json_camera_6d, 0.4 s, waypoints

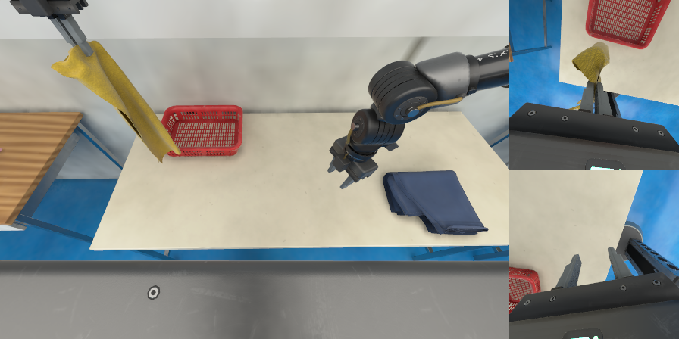R 249 22 573, 0 53 85, 41 77 -48, 50. L -393 -277 442, 0 53 85, 100 0 1, 4. Base. Head 0 58. Camera 1599, 0 -53 -85
{"right": {"position": [0.249, 0.022, 0.573], "rotation": [0.910, -0.351, 0.221, 0.415, 0.772, -0.481], "gripper": 0.050}, "left": {"position": [-0.393, -0.277, 0.442], "rotation": [-0.009, -0.847, 0.532, 1.000, -0.005, 0.009], "gripper": 0.004}, "base": [0.000, 0.000, 0.000], "head": [0.001, 1.012]}

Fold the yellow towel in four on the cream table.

{"right": {"position": [0.249, 0.022, 0.573], "rotation": [0.910, -0.351, 0.221, 0.415, 0.773, -0.481], "gripper": 0.050}, "left": {"position": [-0.393, -0.277, 0.442], "rotation": [-0.009, -0.847, 0.532, 1.000, -0.005, 0.010], "gripper": 0.000}, "base": [0.022, 0.000, 0.000], "head": [0.000, 1.011]}
